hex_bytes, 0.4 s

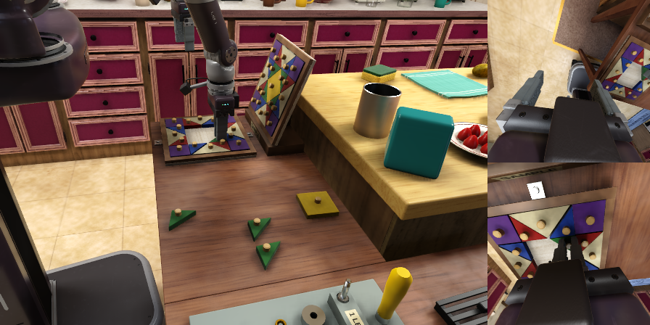R -41 466 837, 1 100 -1, 30 -1 -95, 12. L -174 305 1134, 1 100 0, 42 0 -91, 94. Base. Camera 502, 3 55 83, 100 -5 0

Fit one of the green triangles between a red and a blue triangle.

7FE7FC7F780D7E7800B70800800800800800800000800800800
